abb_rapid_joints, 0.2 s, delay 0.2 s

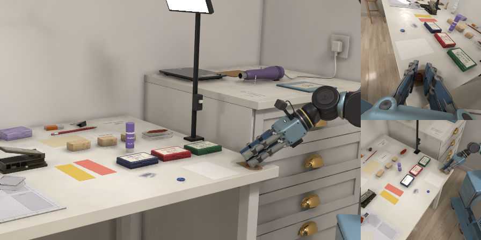R joints -72 -6 150 35 46 133, 291 455 31, -19 79 -59, 97 24 0, 21. Camera -1314 484 492, 97 10 -22, 11 -99 3
MoveAbsJ [-72.2,-6.1,149.8,35.3,46.2,133.2], vmax, fine, tool0;
g_MoveTo 21.4;

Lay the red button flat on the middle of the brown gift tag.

MoveAbsJ [-72.2,-5.8,150.0,35.0,46.6,133.6], vmax, fine, tool0;
g_MoveTo 33.5;
